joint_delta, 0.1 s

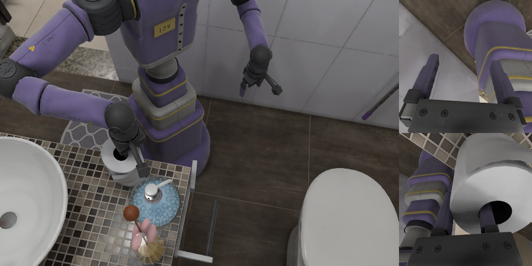R joints 94 78 -101 123 83 -79 47, 292 -251 478, 1 1 -100, -1 -100 -1, 29. L joints -9 41 -16 110 33 -83 25, 226 235 290, 0 0 -100, 0 -100 0, 68. Torso joints 349. Camera 632 -315 1228, -34 28 -90, 57 82 4

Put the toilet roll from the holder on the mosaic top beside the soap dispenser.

R488496498447504509452492
